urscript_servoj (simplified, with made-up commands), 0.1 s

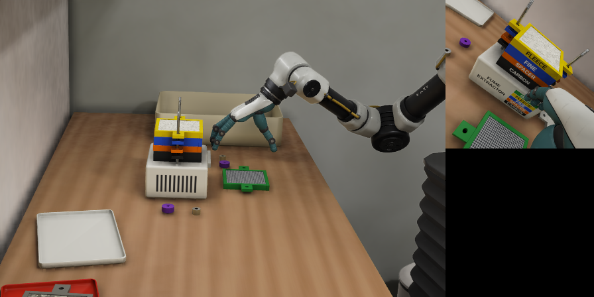R joints 16 42 117 32 -87 27, 491 -389 87, 1 2 -100, 98 -17 1, 96, tips 15 -24 116, 21 118 117, 4 119 118, -13 119 114, -28 114 95. Torso joints 297. Base. Camera 948 1263 623, -23 -93 -30, -97 22 5
servoj([0.2757, 0.7255, 2.0413, 0.5583, -1.5157, 0.4635])
rq_move(0)
set_thumb([0.015, -0.024, 0.116])
set_index([0.021, 0.118, 0.117])
set_middle([0.004, 0.119, 0.118])
set_ring([-0.013, 0.119, 0.114])
set_little([-0.028, 0.114, 0.095])
set_torso([0.297])
set_base([0.000, 0.000, 0.0000])

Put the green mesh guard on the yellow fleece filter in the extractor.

servoj([0.1912, 0.7109, 2.0194, 0.5265, -1.4145, 0.4606])
set_thumb([0.015, -0.024, 0.115])
set_little([-0.028, 0.116, 0.094])
set_base([0.000, 0.000, -0.0003])
